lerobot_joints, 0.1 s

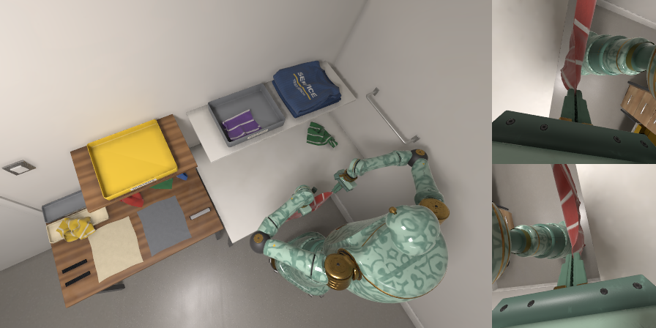R joints 71 46 -90 121 107 -81 7, 320 -105 1035, -16 34 -93, 99 0 -16, 2. L joints 63 41 -78 121 114 -112 25, 317 133 1036, -16 -8 -98, -99 0 16, 2. Torso joints 467. Base. Camera 218 610 2344, 32 -24 -92, -46 -89 7
{"right_j1.pos": 71.4, "right_j2.pos": 46.3, "right_j3.pos": -89.6, "right_j4.pos": 121.4, "right_j5.pos": 107.5, "right_j6.pos": -80.5, "right_j7.pos": 6.9, "right_grip.pos": 2, "left_j1.pos": 63.2, "left_j2.pos": 41.0, "left_j3.pos": -78.0, "left_j4.pos": 121.5, "left_j5.pos": 114.1, "left_j6.pos": -112.1, "left_j7.pos": 24.6, "left_grip.pos": 2, "t1.pos": 466.6, "forward.pos": 0.0, "left.pos": 0.0, "turn_left.pos": 0.0}

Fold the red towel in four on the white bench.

{"right_j1.pos": 71.0, "right_j2.pos": 45.7, "right_j3.pos": -89.0, "right_j4.pos": 118.9, "right_j5.pos": 106.3, "right_j6.pos": -80.0, "right_j7.pos": 4.7, "right_grip.pos": 3, "left_j1.pos": 62.9, "left_j2.pos": 40.2, "left_j3.pos": -77.3, "left_j4.pos": 118.6, "left_j5.pos": 112.4, "left_j6.pos": -111.6, "left_j7.pos": 22.5, "left_grip.pos": 3, "t1.pos": 466.6, "forward.pos": 0.1, "left.pos": 0.1, "turn_left.pos": 0.0}
